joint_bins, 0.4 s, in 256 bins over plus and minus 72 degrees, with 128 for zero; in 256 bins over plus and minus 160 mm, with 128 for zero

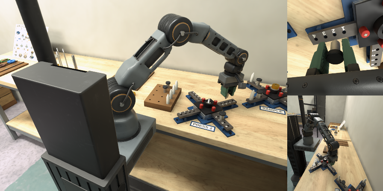R joints 44 41 82 0 59 96, 446 -367 956, -1 1 -100, -65 76 2, 27. Torso joints 515. Base. Camera -430 -374 1465, 74 40 -54, 45 -89 -5

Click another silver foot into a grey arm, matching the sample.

128 130 128 128 126 128 50 128 128 128 128
